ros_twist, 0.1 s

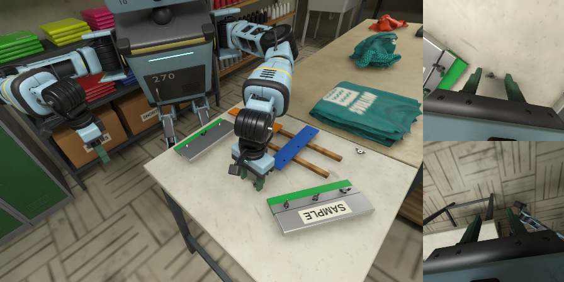R 471 -279 122, 1 0 -100, -86 -51 -1, 55. L 647 150 41, 1 0 -100, -89 -46 0, 50. Base. Camera 1019 5 566, -74 9 -67, 21 97 -11

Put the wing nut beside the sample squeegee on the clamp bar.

right_twist: {linear: {x: 0.000, y: 0.000, z: 0.000}, angular: {x: 0.00, y: 0.00, z: 0.00}}
right_gripper: {position: 0.055}
left_twist: {linear: {x: -0.032, y: 0.069, z: -0.040}, angular: {x: 0.00, y: 0.00, z: 0.28}}
left_gripper: {position: 0.043}
cmd_vel: {linear: {x: 0.000, y: 0.000}, angular: {z: 0.00}}
